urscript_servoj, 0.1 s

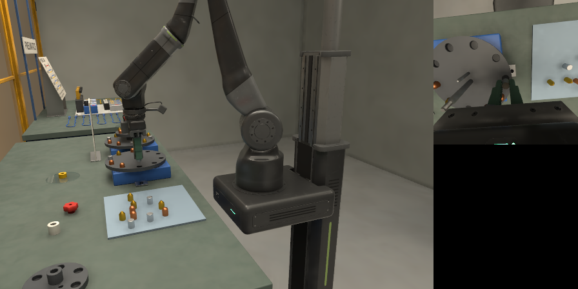R joints 21 28 106 0 47 -21, 394 -199 98, 0 0 -100, 0 100 0, 15. Torso joints 480. Base. Camera 503 847 417, -33 -90 -27, -94 34 -2
servoj([0.3691, 0.4805, 1.8439, 0.0006, 0.8175, -0.3667])
rq_move(221)
set_torso([0.480])
set_base([0.000, 0.000, 0.0000])

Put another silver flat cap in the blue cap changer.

servoj([0.3699, 0.5020, 1.8495, 0.0010, 0.7907, -0.3677])
rq_move(236)
set_base([0.000, 0.000, 0.0001])
